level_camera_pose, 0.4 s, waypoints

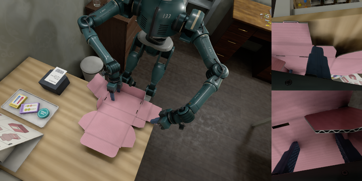R -34 811 429, 8 96 -28, 38 23 90, 70. L 188 766 247, -56 82 8, -54 -29 -79, 0. Base. Camera 1632, 10 86 50, 99 -12 0
R491703357508596472538523590070 L547692312444582508446471421000 B500500500

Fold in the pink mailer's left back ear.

R491705357505593465537531588070 L540699306439579504459473413000
